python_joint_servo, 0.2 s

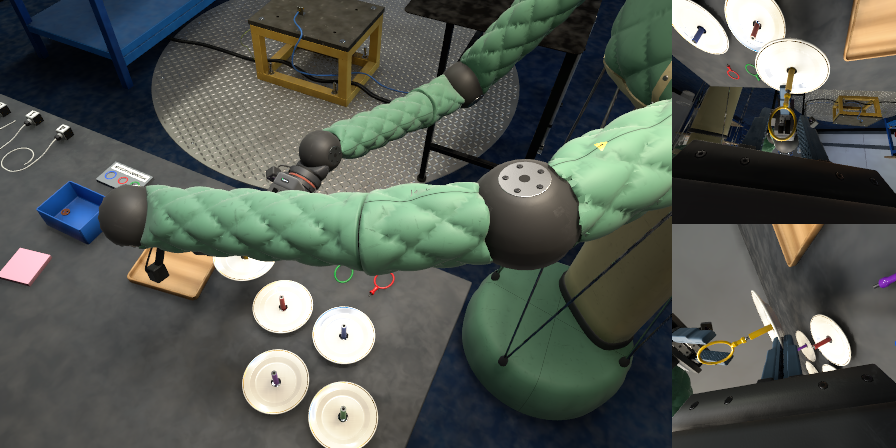R joints 24 16 -32 92 46 -37 74, 878 23 116, 65 67 -36, -32 -19 -93, 3. L joints 80 14 -96 42 -54 98 58, 934 58 207, -57 -37 -73, 53 -85 2, 39. Torso joints 835. Camera 879 631 887, -14 -62 -77, -98 22 0
right.servo_j([0.410, 0.274, -0.566, 1.606, 0.807, -0.637, 1.285])
right.gripper.move(0.003)
left.servo_j([1.388, 0.239, -1.670, 0.728, -0.941, 1.713, 1.016])
left.gripper.move(0.039)
torso.move(0.835)

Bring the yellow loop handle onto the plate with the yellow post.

right.servo_j([0.411, 0.277, -0.569, 1.605, 0.820, -0.628, 1.275])
right.gripper.move(0.000)
left.servo_j([1.395, 0.173, -1.699, 0.634, -0.983, 1.814, 0.864])
left.gripper.move(0.029)
